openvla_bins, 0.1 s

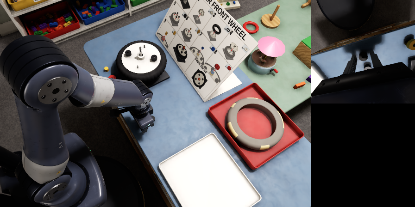R -55 80 895, -1 48 88, -51 -76 40, 42. Base. Camera 843, 0 -47 -88

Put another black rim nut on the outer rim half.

128 128 128 128 128 128 4 128 128 128
